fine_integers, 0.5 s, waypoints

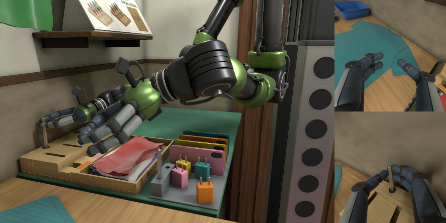R 694 214 124, 91 34 -23, 35 -94 0, 5, tips 0 -12 145, 12 10 146, -12 11 147. L 427 517 200, 73 47 -50, 54 -84 0, 30, tips 0 24 146, 12 -23 147, -12 -23 147. Base. Camera 251 914 350, 10 -96 -25, -99 -11 -1
69398,21443,12417,-22611,-4078,-17960,499,0,-1187,14502,1151,969,14614,-1152,1075,14662,42737,51732,20005,-24007,-7042,-13904,2978,0,2393,14564,1151,-2297,14659,-1152,-2294,14671,0,0,0

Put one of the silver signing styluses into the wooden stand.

69336,21484,10851,-22626,-4081,-17948,0,0,-308,14197,1151,287,14328,-1151,303,14369,42738,51742,20001,-24001,-7038,-13912,2994,0,2315,14557,1151,-2240,14649,-1152,-2237,14661,-3,-6,-1
